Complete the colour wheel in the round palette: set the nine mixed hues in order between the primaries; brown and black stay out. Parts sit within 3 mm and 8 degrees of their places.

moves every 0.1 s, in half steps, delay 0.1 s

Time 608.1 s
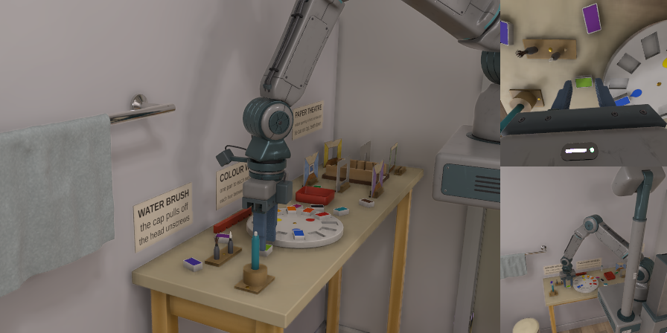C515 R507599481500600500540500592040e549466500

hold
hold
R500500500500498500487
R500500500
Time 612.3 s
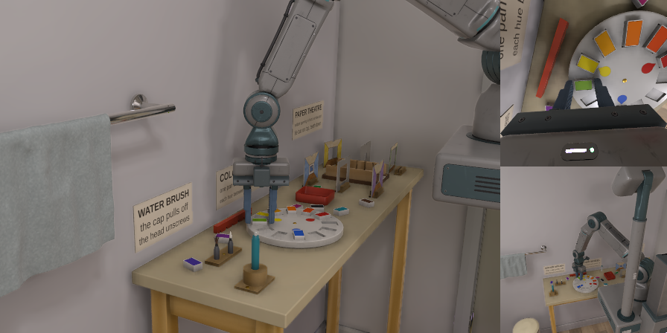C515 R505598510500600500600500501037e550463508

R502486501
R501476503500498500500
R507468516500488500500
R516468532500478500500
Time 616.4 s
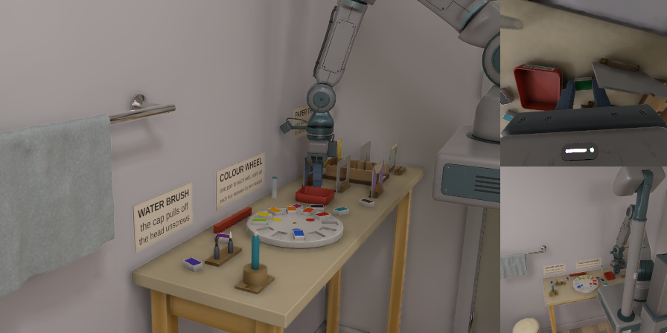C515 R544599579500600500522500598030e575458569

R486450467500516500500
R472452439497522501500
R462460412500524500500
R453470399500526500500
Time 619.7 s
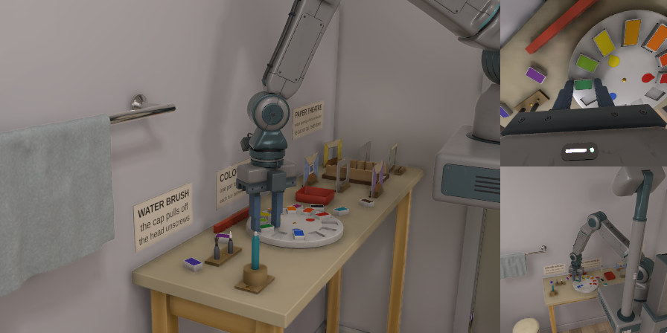C515 R508597501500600500586500551037e551462508

R516468513
R531466526500498500500
R554472544
R569480557500498500506
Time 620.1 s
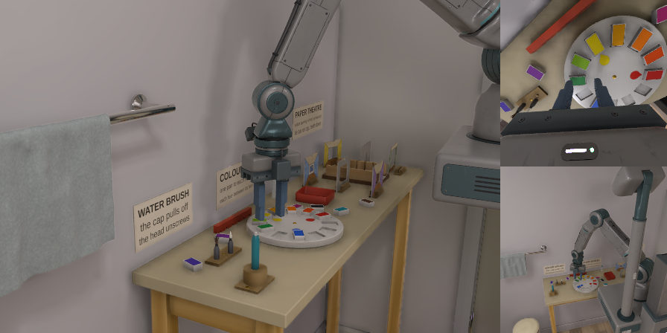C515 R513591505500600500586500552037e556454511

R579488564500498500500
R579494564
R579498564500498500500
R579502564
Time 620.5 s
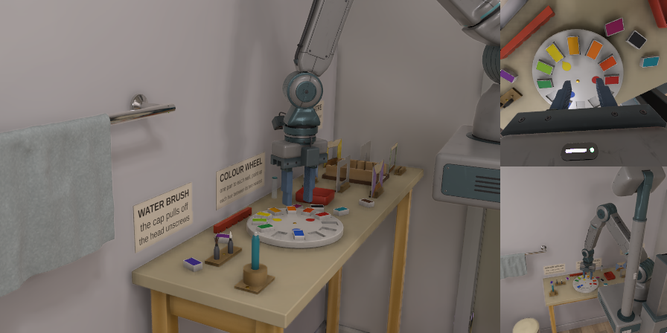C515 R529589518500600500585501552043e562447520

R580508565501498498500
R577512563501498498500
R566516555500498500500
R553520545500498500500
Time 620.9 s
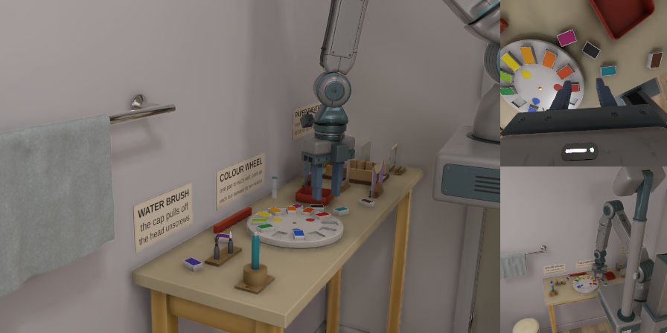C515 R546590531500600500584500554043e565446529

R535522528
R517520514
R508512507
hold
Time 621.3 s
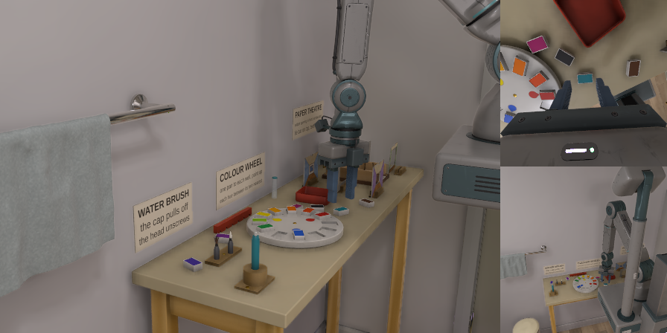C515 R552595536500600500584500555043e563449533

hold
R498500499500498500500
R498500499
R500502500
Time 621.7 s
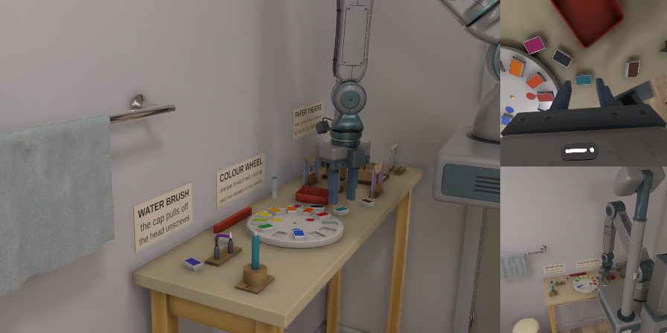C515 R552595536500600500583500555043e563449533

R500512500
R500522500
R500526500
R500522500
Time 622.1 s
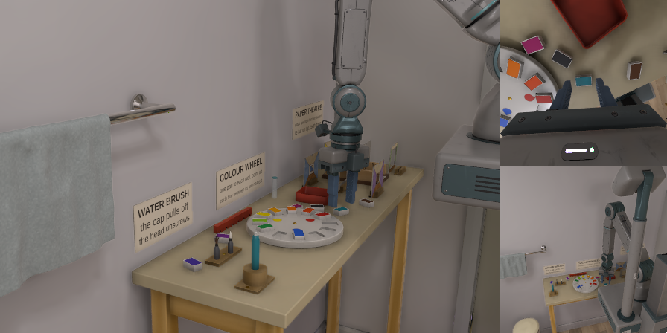C515 R552597536500600500583500555043e561451533

R502514501
R499506502
hold
hold
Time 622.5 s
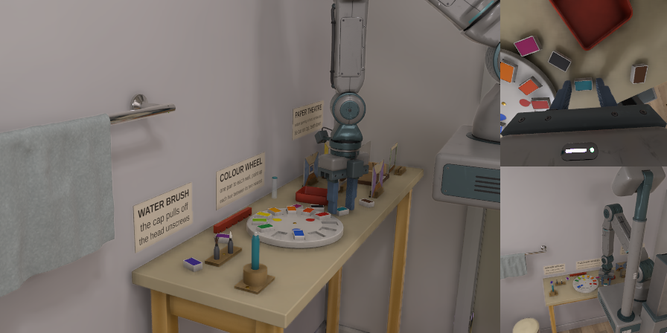C515 R552600536500600500583500555043e559454534

R501500498500500500484
hold
hold
hold
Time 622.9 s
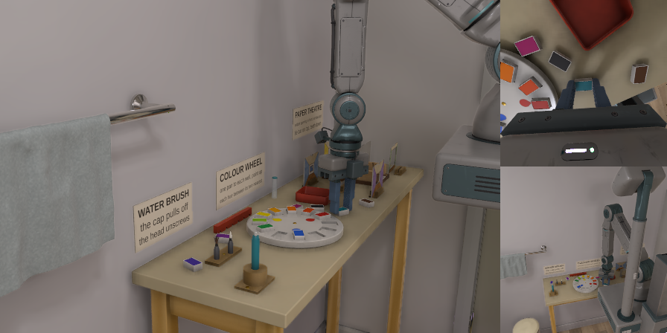C515 R552600536500600500583500555030e559454533

R500498500
R500488500
R498474499
R491464488500494500500
R476460473500488500500
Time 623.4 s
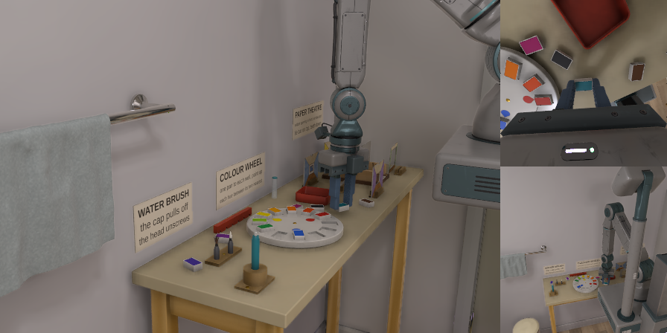C515 R552596535500600500583500556030e562450532

R457462451500484500500
R443468434500482500500
R436478426500480500500
R433484424500478500500e492502457
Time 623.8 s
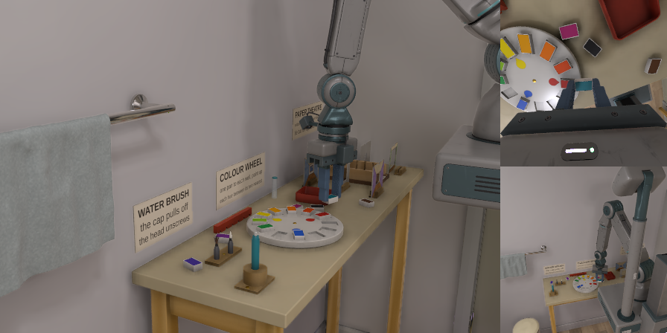C515 R542590525500600500576500565030e564446525

R432490421500480500500e487510461
R432496421500480500500
R432502421500480500500
R434506425500480500500
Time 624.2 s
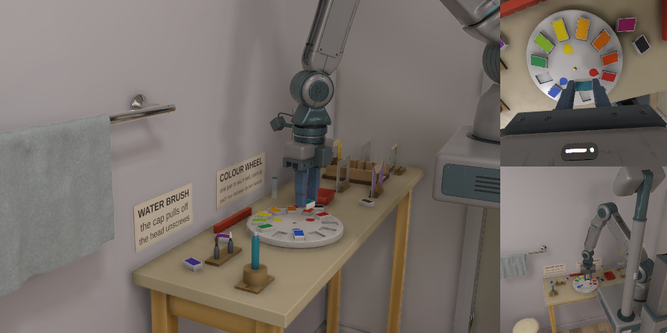C515 R526588507500600500564500577030e561449514

R443512434499480502500
R456516448499480502500
R472520468500482500500
R483518481500486500500
